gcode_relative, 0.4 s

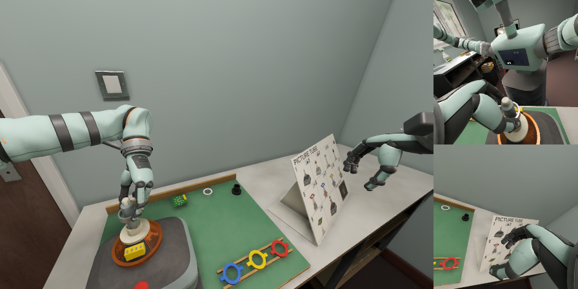R 480 -308 1087, 4 16 -99, 97 -26 0, 44, tips 13 11 105, 20 68 105, 6 68 105. L 470 166 1017, -39 29 -87, 60 80 0, 21, tips 13 -16 104, 13 -61 105, 5 -38 53. Base. Head -2 7. Camera 248 -4 1264, 91 -4 -41, -4 -100 1

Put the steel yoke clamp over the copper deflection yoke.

T1 G91 G1 X0.0 Y0.0 Z0.0 A0.0 B0.0 C0.0 S43.9
T2 G91 G1 X-0.2 Y0.4 Z-27.2 A0.0 B0.0 C0.0 S5.8
